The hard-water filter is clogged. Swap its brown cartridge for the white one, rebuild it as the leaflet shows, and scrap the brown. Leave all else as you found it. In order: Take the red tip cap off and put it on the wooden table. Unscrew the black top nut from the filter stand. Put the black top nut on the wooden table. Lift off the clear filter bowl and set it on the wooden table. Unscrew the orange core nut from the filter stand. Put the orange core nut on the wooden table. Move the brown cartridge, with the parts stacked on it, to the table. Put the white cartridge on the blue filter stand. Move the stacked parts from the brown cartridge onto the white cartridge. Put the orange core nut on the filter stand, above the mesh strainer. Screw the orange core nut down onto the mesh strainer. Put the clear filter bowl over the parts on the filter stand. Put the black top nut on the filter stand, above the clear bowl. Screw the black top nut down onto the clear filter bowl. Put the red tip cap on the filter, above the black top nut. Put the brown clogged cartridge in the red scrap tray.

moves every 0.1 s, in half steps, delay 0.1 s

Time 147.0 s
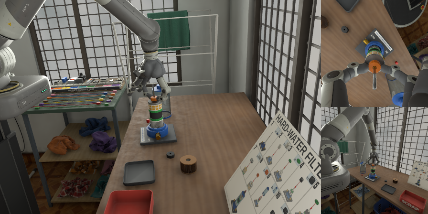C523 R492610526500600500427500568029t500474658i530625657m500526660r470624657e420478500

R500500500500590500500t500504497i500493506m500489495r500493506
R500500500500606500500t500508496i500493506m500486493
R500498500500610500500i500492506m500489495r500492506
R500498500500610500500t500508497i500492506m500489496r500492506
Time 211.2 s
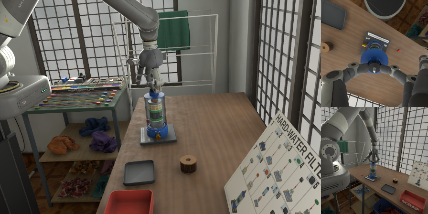C523 R492599526500600500482500598025t500474657i530617663m500522659r470618662e413474506

R500498500500606500500t500508497i500492505r500492506
R500498500500606500500i500492505r500492505
R500500500500604500500i500492505r500492505
R500500500500604500500i500492505r500492505
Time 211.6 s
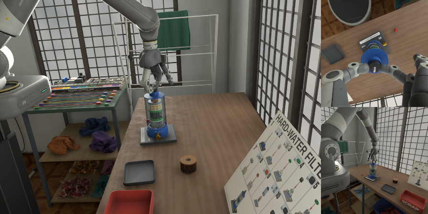C523 R492599526500600500561500579025t500475657i530607669m500522659r470608669e412474512

R500498500500606500500i500492505r500492505e490504537
R501500502500606500500i500492504r500493503
R501500502500608500500
R501498502500610500500
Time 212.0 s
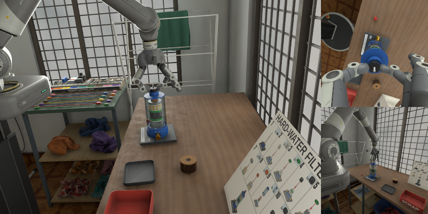C523 R492599526500600500600500509024t500474657i530598675m500522659r470598675e410475520

R501500502500610500500i500498501r500497501
R503500501500610500500
R503498501500612500500e491514546
R503498501498612501500
